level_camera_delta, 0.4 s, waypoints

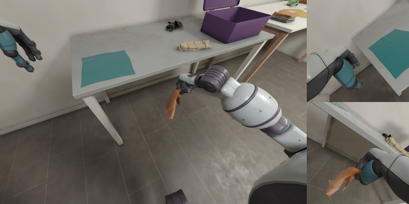R 172 496 471, -4 99 12, -32 -13 94, 0, tips 23 52 151, 30 71 154, 6 68 152. L -465 236 384, -1 100 1, 32 1 -95, 56, tips 21 -20 153, 30 -96 155, 5 -96 155. Base. Head -22 52. Camera 1171, 0 79 62, 100 0 0

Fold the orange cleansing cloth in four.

R500421504502500501500t502519492i498483494m500497499 L500500500500500500499t500500500i500500500m500500500 B500500500
